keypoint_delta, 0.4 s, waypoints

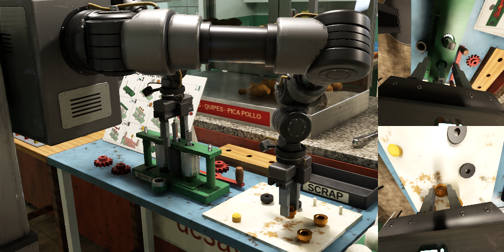R 211 509 955, 0 100 0, 70 0 72, 29. L -58 414 1214, 1 100 1, 70 -1 72, 58. Base. Camera 557, -1 30 95, 100 5 0

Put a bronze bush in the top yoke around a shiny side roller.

R450440550520500520480500480 L500450501500501498500499498 B500500500
